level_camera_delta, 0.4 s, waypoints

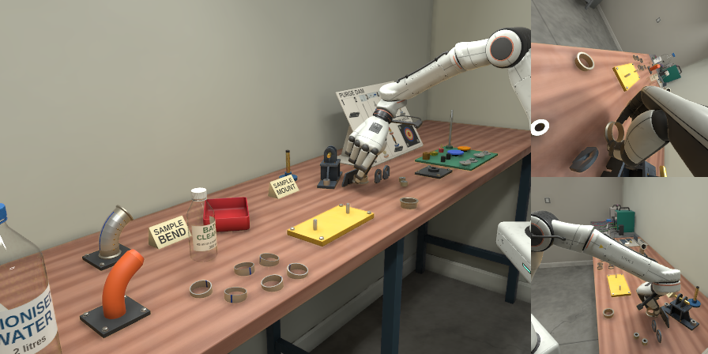R 303 477 1531, -30 94 15, -45 0 -89, 23, tips 21 35 176, 22 98 178, 9 62 93, -14 58 82, -31 59 75. Base. Camera 525, -1 29 96, 100 4 0

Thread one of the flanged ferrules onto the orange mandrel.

R497506457499499499485t501510498i501489498m500502496r499502498l500500499
